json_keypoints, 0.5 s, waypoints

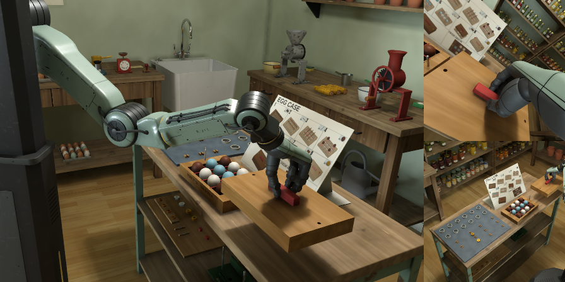R -59 -717 179, 0 -1 -100, 52 -85 0, 16, tips 20 39 148, 31 74 149, 9 74 149, -14 50 68. Base. Camera -1001 -586 674, 93 6 -37, 8 -100 4
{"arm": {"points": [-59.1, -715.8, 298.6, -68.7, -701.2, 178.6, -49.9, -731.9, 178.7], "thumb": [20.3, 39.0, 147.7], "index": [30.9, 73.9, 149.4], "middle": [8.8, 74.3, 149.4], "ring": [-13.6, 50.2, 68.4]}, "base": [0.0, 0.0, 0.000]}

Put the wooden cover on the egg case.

{"arm": {"points": [38.9, -656.3, 304.0, 33.1, -646.9, 184.1, 44.3, -664.7, 184.0], "thumb": [22.2, 65.1, 137.4], "index": [28.6, 59.7, 144.3], "middle": [7.6, 59.9, 143.1], "ring": [-13.6, 52.1, 67.8]}}
